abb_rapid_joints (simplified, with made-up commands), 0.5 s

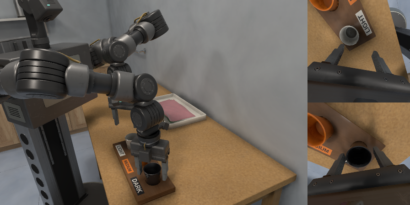R joints 105 5 -120 77 -65 21 65, 591 -94 51, 0 0 -100, 99 13 0, 76. L joints 114 7 -104 124 -68 14 124, 388 55 112, 0 0 -100, -99 -13 0, 76. Torso joints 643. Base. Camera 879 -542 526, -47 79 -40, 87 48 -6
T_ROB_R: MoveAbsJ [105.0,5.2,-119.7,77.0,-65.5,20.8,64.6], v10, fine, tool0;
T_ROB_R: g_MoveTo 75.7;
T_ROB_L: MoveAbsJ [113.6,7.4,-103.9,123.6,-68.1,13.7,123.7], v10, fine, tool0;
T_ROB_L: g_MoveTo 76.0;
Set_torso [642.6];
Set_base [0.0,0.0,0.0];

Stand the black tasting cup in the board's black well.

T_ROB_R: MoveAbsJ [107.8,5.4,-118.8,77.5,-67.1,23.0,64.5], v50, fine, tool0;
T_ROB_R: g_MoveTo 88.7;
T_ROB_L: MoveAbsJ [113.6,7.3,-104.0,123.7,-68.1,13.6,123.8], v10, fine, tool0;
Set_base [0.2,0.0,0.0];
